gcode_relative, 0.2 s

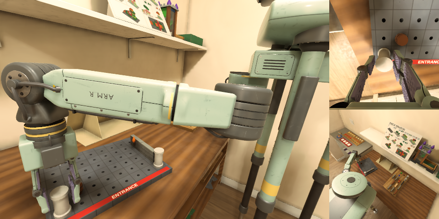R 561 517 67, -5 1 -100, -39 -92 1, 41. Base. Camera 254 662 355, 41 -87 -28, -90 -44 6

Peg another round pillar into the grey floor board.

G91 G1 X-0.1 Y0.0 Z14.5
